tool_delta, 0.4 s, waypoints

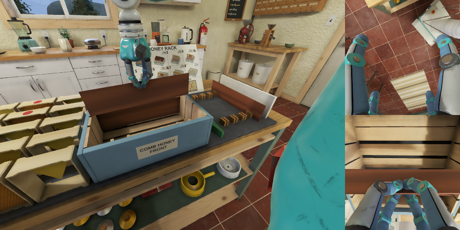R -99 149 390, 2 100 3, -93 1 38, 1, tips 0 -7 122, 7 0 123, 0 7 123, -7 0 123. L -415 -90 -161, 0 100 0, 70 0 72, 126, tips 0 73 123, 73 0 123, 0 -73 123, -73 0 123. Base. Head -46 34. Camera 357, 0 56 83, 100 0 0

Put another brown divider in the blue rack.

R504503507500500500499t500523482i468500470m500467470r533500471 L500500500 B500500500
